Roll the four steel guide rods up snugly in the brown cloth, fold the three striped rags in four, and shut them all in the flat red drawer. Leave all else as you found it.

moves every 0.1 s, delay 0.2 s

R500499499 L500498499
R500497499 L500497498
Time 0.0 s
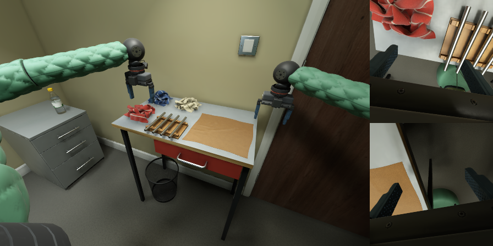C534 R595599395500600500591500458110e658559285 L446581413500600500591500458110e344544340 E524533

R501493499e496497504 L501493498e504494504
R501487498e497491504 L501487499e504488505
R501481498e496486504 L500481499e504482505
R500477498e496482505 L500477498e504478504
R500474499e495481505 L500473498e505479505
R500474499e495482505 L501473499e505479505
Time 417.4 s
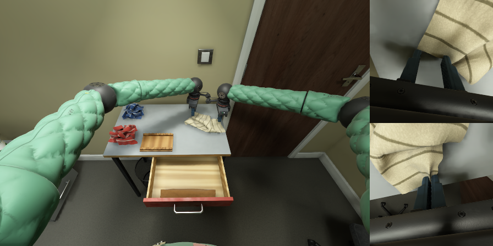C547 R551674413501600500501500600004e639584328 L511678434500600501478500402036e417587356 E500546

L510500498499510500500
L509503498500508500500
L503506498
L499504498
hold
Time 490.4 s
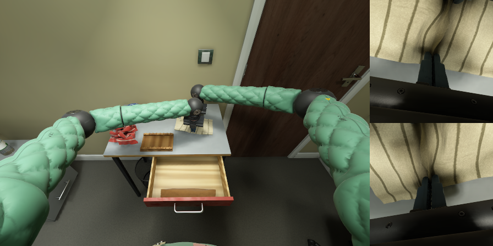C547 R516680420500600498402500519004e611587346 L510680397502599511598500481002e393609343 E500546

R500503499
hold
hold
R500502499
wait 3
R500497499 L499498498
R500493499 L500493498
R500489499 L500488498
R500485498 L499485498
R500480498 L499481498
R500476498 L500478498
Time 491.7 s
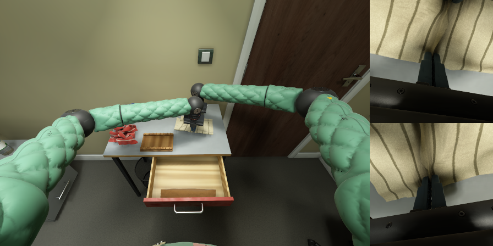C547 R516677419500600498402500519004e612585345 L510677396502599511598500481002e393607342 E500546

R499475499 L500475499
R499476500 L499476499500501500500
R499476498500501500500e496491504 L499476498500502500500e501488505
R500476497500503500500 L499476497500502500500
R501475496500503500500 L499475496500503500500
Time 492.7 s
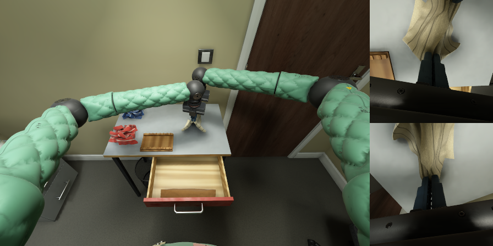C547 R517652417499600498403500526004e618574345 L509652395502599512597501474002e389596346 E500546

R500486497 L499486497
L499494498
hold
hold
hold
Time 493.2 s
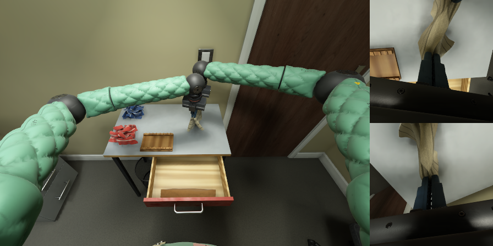C547 R517646416499600498404500528004e619570345 L509646394503599511596501472002e389593347 E500546

hold
hold
hold
hold
hold
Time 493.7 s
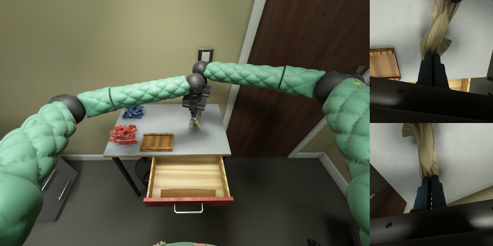C547 R517646416499600498404500528004e619570344 L509646394503599511596501472002e389593347 E500546

hold
hold
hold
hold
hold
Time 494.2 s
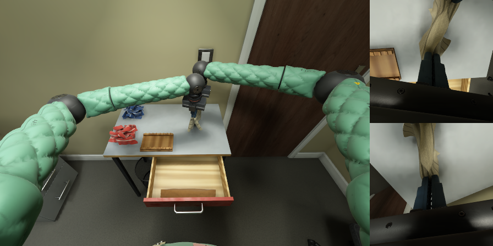C547 R517646416499600498404500528004e619570344 L509646394503599511596501472002e389593347 E500546

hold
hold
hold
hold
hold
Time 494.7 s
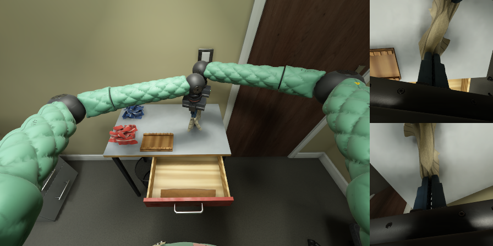C547 R517646416499600498404500528004e619570344 L509646394503599511596501472002e389593347 E500546

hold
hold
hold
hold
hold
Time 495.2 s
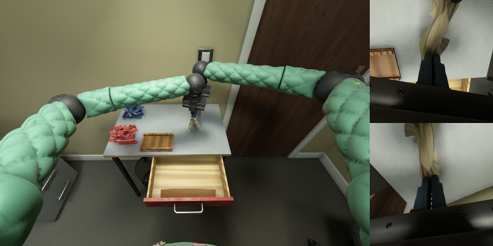C547 R517646416499600498404500528004e619570344 L509646394503599511596501472002e389593347 E500546

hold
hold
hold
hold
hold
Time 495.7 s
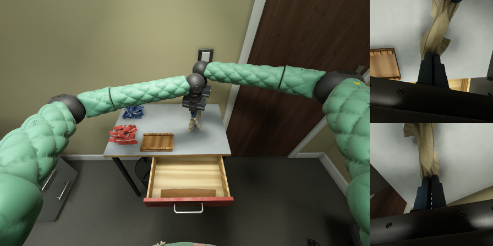C547 R517646416499600498404500528004e619570344 L509646394503599511596501472002e389593347 E500546

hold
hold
R503495492500506499500 L498495494501506500500
R506492484500512499500 L497492489501512500500e496494500
R508490481500514500500 L497490487500514500500
R508490480500514500500 L498490487500515500500
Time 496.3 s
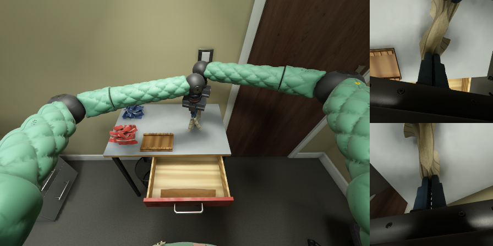C547 R518646414500600498406501534004e622569343 L509646393503599511594501466002e387592346 E500546

R508491481500514500500 L498491488500514500500
R507491482500515500500 L497491488500514499500
R507492482500515500500 L497492488499514499500
R507492481500515500500 L497492487500515500500
R507494480501514500500 L499494487502514501500
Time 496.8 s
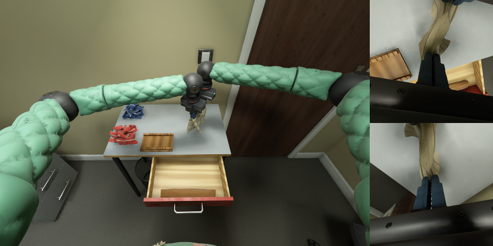C547 R522641405499600498418500558004e630569338 L508642387507599510582500443002e383589346 E500546

R507496479503513500500e510502493 L500497487503513501500
R506498478503512501500e511502492 L501499487503513501500
R507498478503513501500e512502491 L501499487503513501500
R507498479503513501500 L501499488504513501500
R506498479504513501500 L501500488504513501500
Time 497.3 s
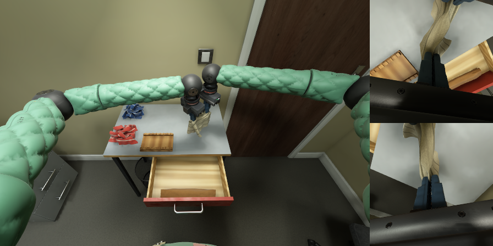C547 R526640394498600503435496576004e639568332 L508640380508599512565504424002e381587345 E500546

R506498478504513501500 L501499487503513501500e498498500
R507498478503513500500 L501499487503513501500e499495501
R507498478503513500500 L501499487504513501500
R506498478504513501500 L501499487504513501500
R505500477505512502500 L502500485504512501500
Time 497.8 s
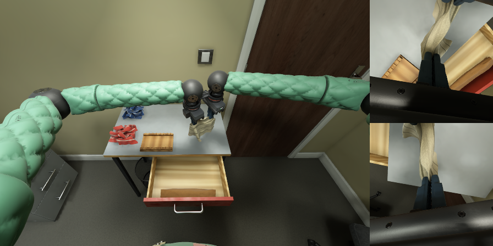C547 R530639383498599510456490589004e646569326 L509640374510598517544511411002e379585346 E500546

R504502476505511502500 L502502483505511502500
R503504475505510502500 L502503483506510503500
R504504474505510502500e509505490 L502503483506510503500
R504504474506510502500 L502503483506510502500
R504503475506510502500 L502502483506510502500
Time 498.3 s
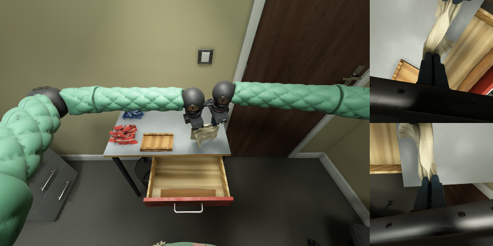C547 R533641371497598520476480595004e653572319 L510642367510597524524521405002e379584346 E500546

R503503475505510502500 L502502483505510502500
R503505475506509502500 L502504482506510502500
R503509477507506501500 L501508482507506502500
R502514478507502500500 L501513480508502501500
R500516479508500500500 L501516479508500500500
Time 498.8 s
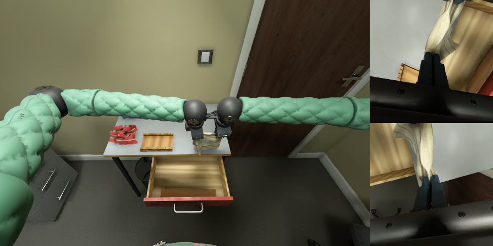C547 R535644358498595531494469595004e658576313 L512644358512594533506532405002e380585347 E500546

R500518479508500500500 L500518479508500500500
R500521484507500500500 L499521484507500500500e506514498
R500525489506500500500 L499525489506500500500
R499528491506500500500e498517496 L499528492506500500500
R499526492506500500500 L499527492506500500500
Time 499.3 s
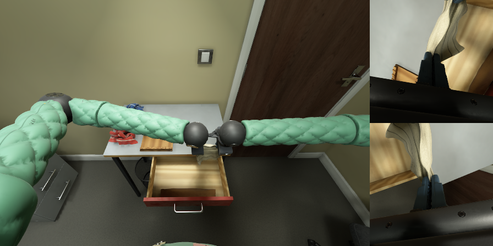C547 R536654349498590544495456590004e659586309 L512655349512589545505545411002e383593346 E500546

R499514495 L499515495
L499504497
hold
R500499499501500499500
hold
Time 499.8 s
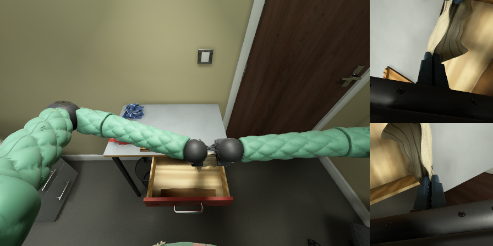C547 R536663347498587549495451587004e659590307 L512664347512586550505550414002e384599344 E500546

hold
hold
R499498499
hold
hold
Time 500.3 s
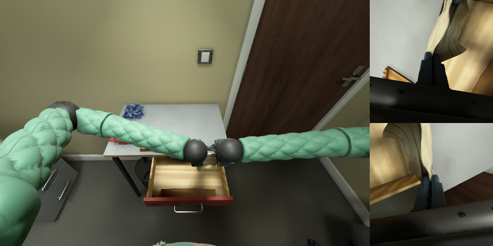C547 R536664347498587550495450587004e659590308 L512664347512586550505550414002e384599344 E500546

hold
hold
hold
hold
hold
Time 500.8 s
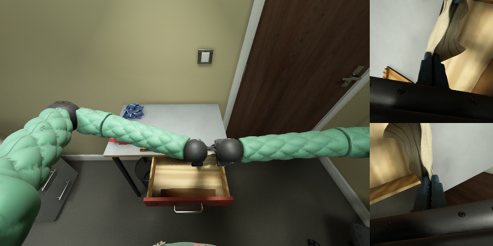C547 R536663347498587550495450587004e659590308 L512664347512586550505550414002e384599344 E500546

hold
R498507503 L498507502
R497516506 L497516506
R496520507500500501500 L496519508
R496519506 L496518507e499504498
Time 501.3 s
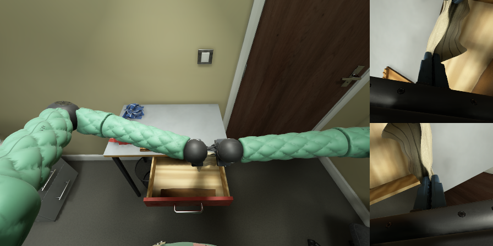C547 R536666348498587550495450587004e658592308 L512666348512586550505550414002e384600344 E500546

R497516502 L497516502e500504498
R498513498 L498512498
R498512496 L498511497
R498512495 L498512495
R499508493 L498509493
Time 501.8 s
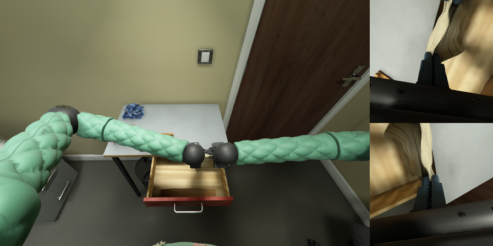C547 R534676350497587550495450587004e656597308 L511675350512586550505550414002e383604342 E500546

R499506489e498503501 L499506489
R499504487 L499505487
R499504487 L499504486
R499504486 L499504487
R499504487 L499504488
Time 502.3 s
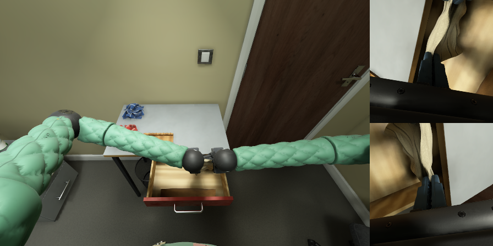C547 R534680345497587550495450587004e656599307 L511680345512586550505550414002e384608340 E500546

R500502492 L499503492
hold
hold
hold
hold
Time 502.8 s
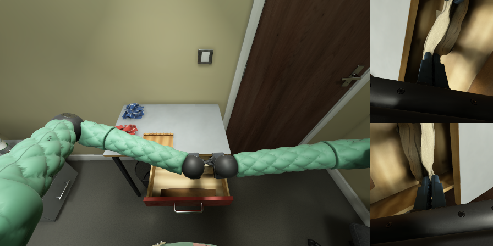C547 R534682341497587550495450587004e656601306 L511682342512586550505550414002e384610340 E500546

R495491499498496498500 L496491495498496499500
R491484499495492495500 L492483491496492497500e491496498
R488480499494491494500 L489480490494490495500
R488480499494490495500 L490480491494490495500
R489480499494490495500 L491480490494491495500
R489481500494490495500 L491481491494490496500
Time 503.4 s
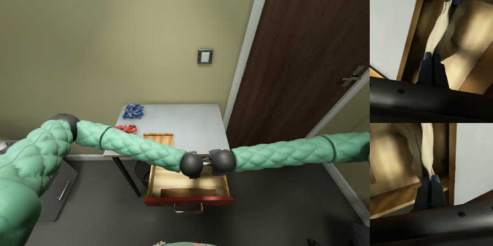C547 R531676341498590543483457589004e653595312 L507676339511588546518543412002e379609338 E500546

R485487501495489496500e488486519 L489487491495488497500
R483493502497488498500e488488517 L488493493497487498500
R481495502497486499500 L486496493498486499500
R480496502497486499500 L487496493498486499500
R480496503497486499500 L487496493497486499500
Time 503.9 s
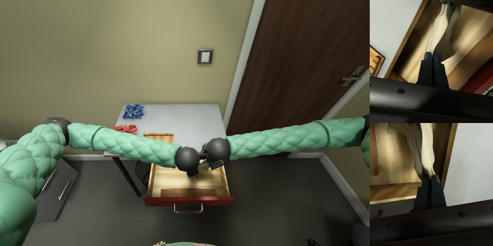C547 R524669342495594535461466586004e647589321 L502669334507591540539534414002e375612334 E500546

R480496502497486499500 L487496492497486499500e493505494
R481496502497486499500 L487496492498486499500
R481496502497486499500 L487496493498486498500
R481496502497486499500 L487496493497486498500
R481495502498486498500 L487496492497486499500
